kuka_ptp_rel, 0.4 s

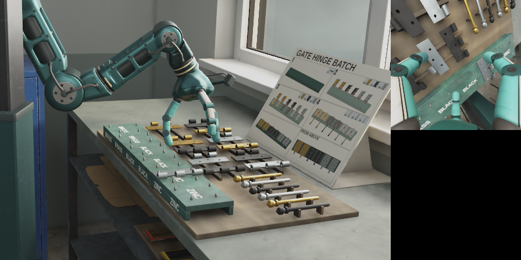R joints 80 19 108 6 -94 127, 107 -453 93, -40 -20 -89, -79 57 23, 123, tips 0 -69 152, 59 34 152, -62 36 153. Torso joints 725. Base. Camera -1248 -491 476, 96 3 -26, 5 -100 5

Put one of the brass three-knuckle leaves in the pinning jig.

PTP_REL {A1 -11.50, A2 5.98, A3 -10.37, A4 -5.88, A5 4.83, A6 10.50}
GRIP(120.9)
SET_middle({middle_x 1.0, middle_y -0.6, middle_z 0.0})
